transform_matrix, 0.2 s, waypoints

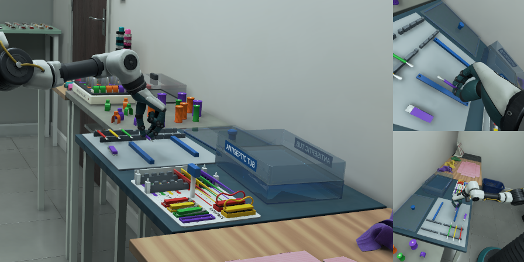R 513 -454 65, -11 3 -99, 89 -45 -11, 3, tips 15 36 124, 24 54 125, 7 54 126, -10 41 58, -22 41 53. Base. Camera -818 -1726 542, 75 61 -24, 64 -76 6
matrix: 0.452 0.885 -0.110 0.513 0.892 -0.452 0.031 -0.454 -0.022 -0.112 -0.993 0.065; gripper: 0.003; thumb: 0.015 0.036 0.124; index: 0.024 0.054 0.125; middle: 0.007 0.054 0.126; ring: -0.010 0.041 0.058; little: -0.022 0.041 0.053
base: 0.000 0.000 0.000

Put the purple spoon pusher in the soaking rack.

matrix: 0.445 0.886 -0.131 0.469 0.895 -0.443 0.041 -0.506 -0.022 -0.136 -0.990 0.067; gripper: 0.000; thumb: 0.016 0.043 0.122; index: 0.023 0.051 0.124; middle: 0.006 0.051 0.124
